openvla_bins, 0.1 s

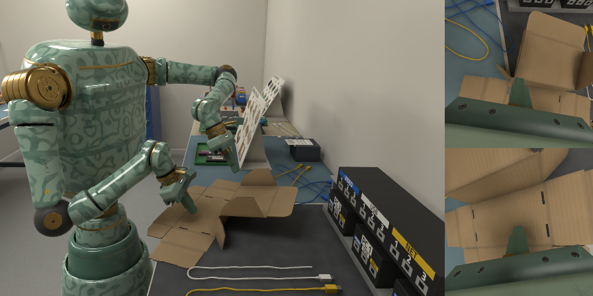R -91 186 960, 45 80 40, -26 55 -80, 0. L 42 67 1028, 46 89 7, -35 25 -90, 0. Base. Camera 1340, 2 -94 -34

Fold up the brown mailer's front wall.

124 126 130 125 114 123 1 122 131 127 121 126 140 0 128 128 128
